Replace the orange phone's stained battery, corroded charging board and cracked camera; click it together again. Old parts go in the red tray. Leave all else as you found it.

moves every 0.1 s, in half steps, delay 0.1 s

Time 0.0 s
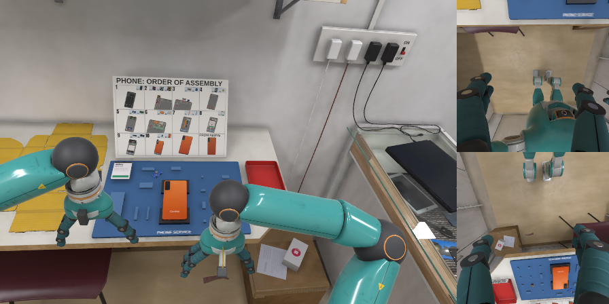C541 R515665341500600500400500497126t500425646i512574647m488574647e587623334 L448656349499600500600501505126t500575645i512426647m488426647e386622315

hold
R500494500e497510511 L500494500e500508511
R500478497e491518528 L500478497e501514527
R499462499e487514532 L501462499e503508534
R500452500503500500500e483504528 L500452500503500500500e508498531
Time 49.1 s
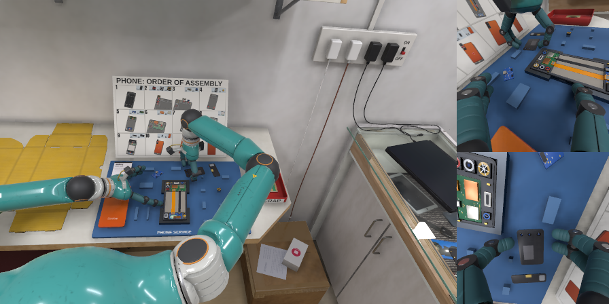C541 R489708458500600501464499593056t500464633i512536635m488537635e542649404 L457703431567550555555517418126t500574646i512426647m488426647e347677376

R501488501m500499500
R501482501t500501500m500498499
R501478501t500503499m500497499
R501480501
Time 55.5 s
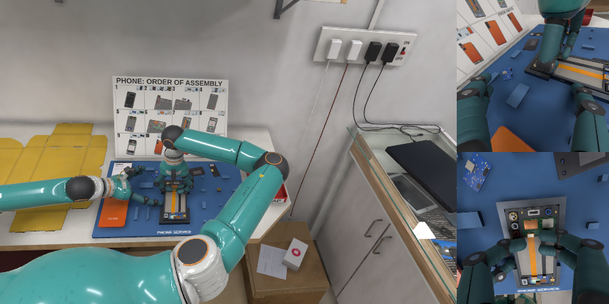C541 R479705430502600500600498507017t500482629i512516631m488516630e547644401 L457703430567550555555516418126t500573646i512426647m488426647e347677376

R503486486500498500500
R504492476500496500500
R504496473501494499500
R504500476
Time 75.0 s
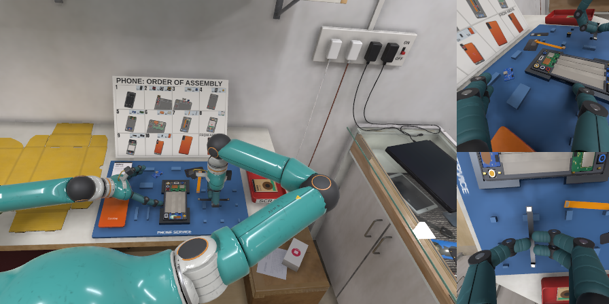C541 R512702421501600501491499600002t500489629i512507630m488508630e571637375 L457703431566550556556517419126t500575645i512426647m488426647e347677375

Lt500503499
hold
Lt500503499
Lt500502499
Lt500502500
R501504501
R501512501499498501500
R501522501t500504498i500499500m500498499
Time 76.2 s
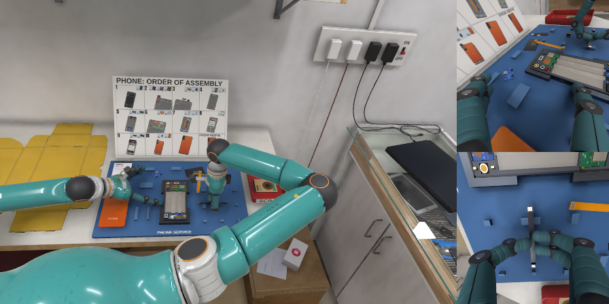C541 R512708421501600500489500599001t500489629i512507631m488508630e571638376 L457703431567550556556516419126t500574646i512426647m488426647e347677375

R501508501
R501510499t500502498m500498499 Lt500503499
Rt500500501i500501500m500501500
Rt500498501i500502501m500502501
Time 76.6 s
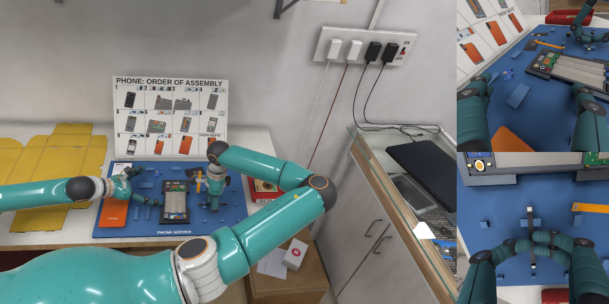C541 R512709421500600501489499599000t500490628i512507630m488507630e571638377 L457703431567550556556517419126t500574646i512426647m488426647e347677375

Rt500497501i500503501m500504501
Rt500495501i500505501m500505501 Lt500504498
Rt500494501i500506501m500506501
R501502501t500494500i500508500m500507500
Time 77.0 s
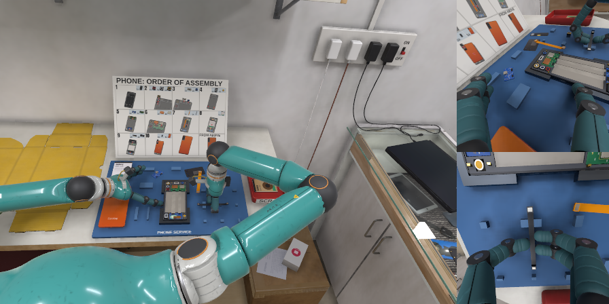C541 R512709421500600500489500599009t500486629i512512631m488512631e571638377 L457703431567550556556517419126t500575645i512426647m488426647e347677375

Rt500496500i500505500m500505500
Lt500503499
hold
hold
R501494501
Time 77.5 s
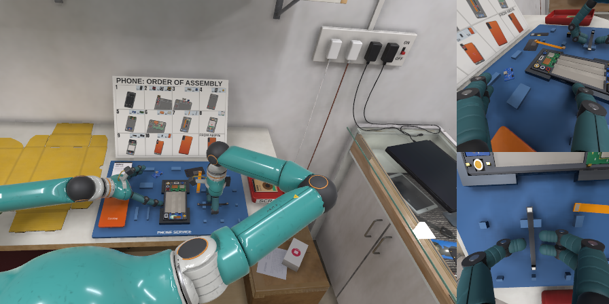C541 R512709421500600500489500599018t500482629i512517631m488517631e571638377 L457703431566550556556517419126t500575646i512426647m488426647e347677375

R503488500 Lt500502499
R503484500
R501482501
R501478501
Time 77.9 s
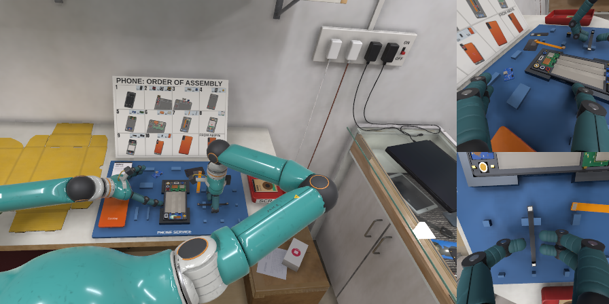C541 R512707421500600500489500599018t500482629i512517631m488517631e571638376 L457703431567550556556517419126t500574645i512426647m488426647e347677375

R501478501
R503486500 Lt500502500
hold
Lt500501500
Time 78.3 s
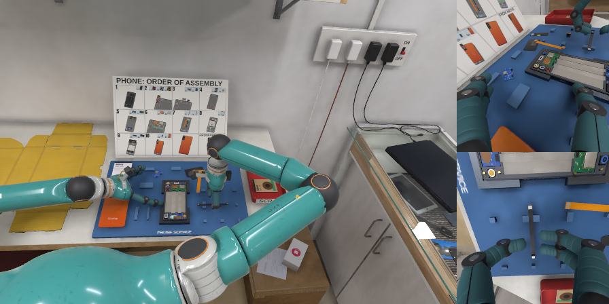C541 R512702421500600500489500599018t500482629i512517631m488517631e571636376 L457703431567550556556517419126t500574646i512426647m488426647e347677375

R501502501
Lt500502499
hold
Lt500503499
hold
R500498500500502500500t500503500i500497500m500497500
R496486499500510500500i500498499m500498499 Lt500503498
R489474494500520500500i500498500m500497500
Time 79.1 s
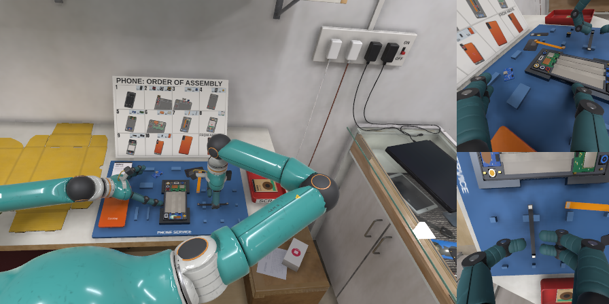C541 R512702421501600500491500600016t500483629i512516631m488516631e571636376 L457703431567550556556517419126t500574646i512426647m488426647e347677375

R470480484500546500500t500502499i500499499m500499499
R455494477501572501500t500501500i500499500m500499500 Lt500503499
R448500473501582501500t500501499i500498499m500499499e483502525
R448502470499582501500t500503499i500496499m500497499e479502530
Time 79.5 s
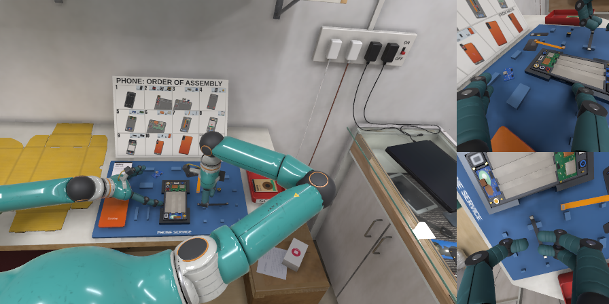C541 R504698417500600501531499595012t500485629i512514630m488514630e568636380 L457703431567550556556517419126t500574645i512426647m488426647e347677375

R448500470499584501500t500500501i500500501m500500501e474506534
R449502472500584500500i500501501e469506537 Lt500502499
R448502473500584500500m500501501
R448504473499580501500
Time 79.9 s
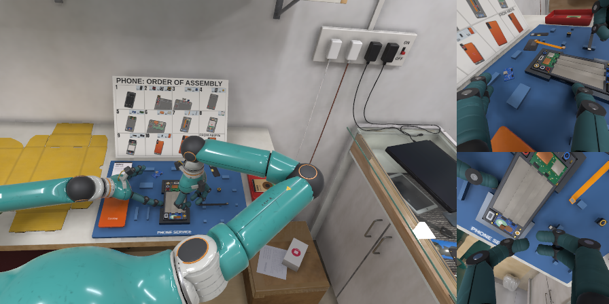C541 R492699410502600501581498559011t500486629i512513631m488514631e561638388 L457703431567550556556517419126t500574646i512426647m488426647e347677375

R458506477499556501500
R469510483499526501500 Lt500502500
R483508491499510501500
R496504499 Lt500501500
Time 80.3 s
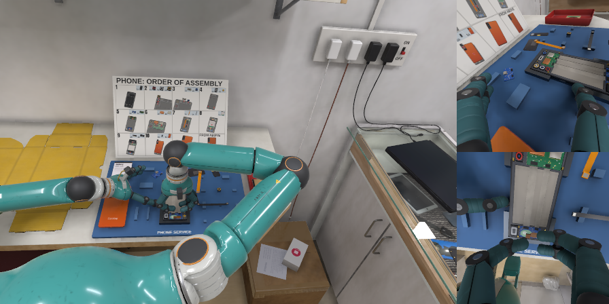C541 R484700406501600501596499528011t500485630i512514631m488514631e557639393 L457703431567550556556517419126t500574646i512426647m488426647e347677375

R503502500500500500500
Lt500502499
hold
R501500501
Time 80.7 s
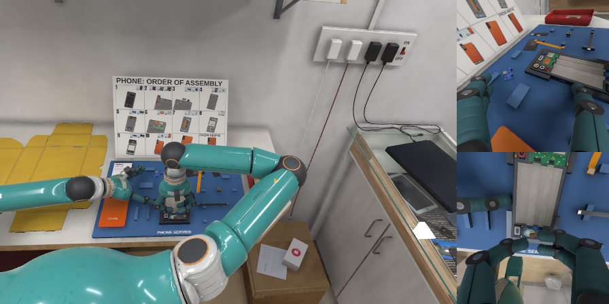C541 R483700406501600500596499527011t500485630i512514631m488514631e556640394 L457703431567550556556517419126t500574646i512426647m488426647e347677375

Lt500503499
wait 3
R501514501 Lt500503498
R501526501500498500500
R501528501
R503522500
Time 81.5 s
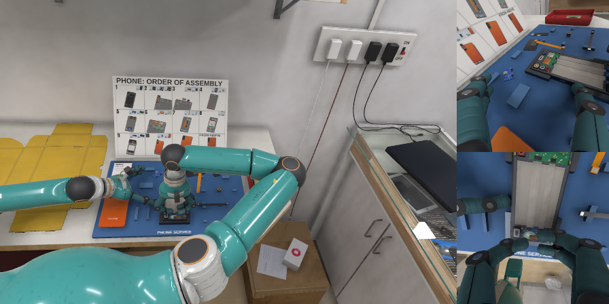C541 R483704406502600500596498528011t500485630i512514631m488514631e556642394 L457703431567550556556517419126t500574645i512426647m488426647e347677375

R503518500
R501514501
hold
Lt500502500
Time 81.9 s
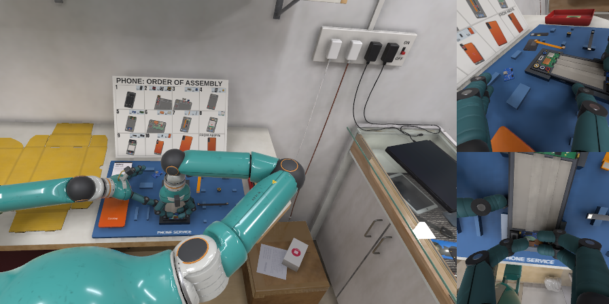C541 R483707406502600500596498528011t500486629i512514631m488514631e556643395 L457703431566550556556517419126t500574645i512426647m488426647e347677375

Rt500499500
Lt500501500
hold
Rt500504500i500496500m500496500
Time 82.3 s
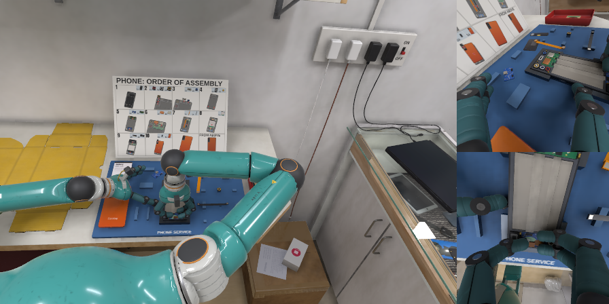C541 R483707406502600500596498528011t500485629i512514631m488514631e556643395 L457703431567550556556517419126t500574646i512426647m488426647e347677375

Rt500505500i500495500m500495500
Ri500495500m500495500 Lt500502499
Rt500499500i500495500m500495500
Ri500495500m500495500
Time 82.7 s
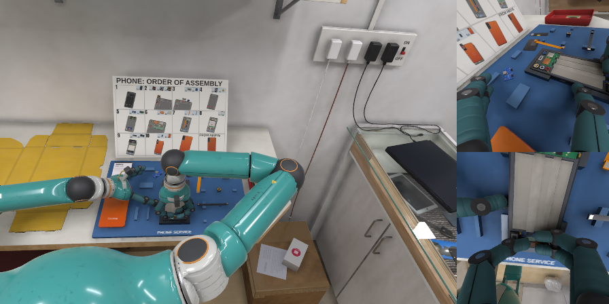C541 R483707406501600500596498528004t500488630i512509631m488509631e556643395 L457703430567550556556517419126t500574646i512426647m488426647e347677375

Rt500502499i500499499m500499499
Rt500507496i500497497m500496497
Rt500509495i500496497m500495496
hold
